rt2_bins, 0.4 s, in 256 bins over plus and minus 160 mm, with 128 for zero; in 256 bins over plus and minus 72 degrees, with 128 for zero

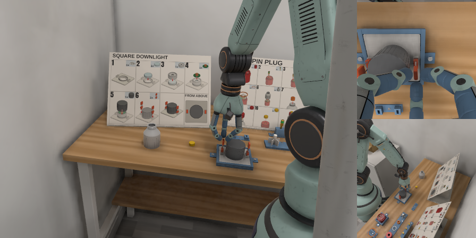R 252 -153 82, 0 0 -100, 100 -2 0, 12, tips 0 -15 146, 12 7 146, -12 7 146. Base. Camera -69 547 497, 53 -73 -43, -79 -61 5

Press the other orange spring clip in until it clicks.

0 128 129 130 128 128 128 233 128 129 128 128 128 128 130 127 128 128 128 128
